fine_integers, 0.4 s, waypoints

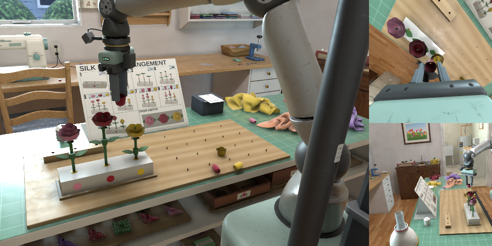R 426 357 270, 0 0 -100, 72 -69 0, 33. Camera -359 564 526, 82 -43 -39, -45 -89 3
42595,35662,26981,28842,12367,13,3311

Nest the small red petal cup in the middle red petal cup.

42492,40602,26351,28492,13185,70,3080
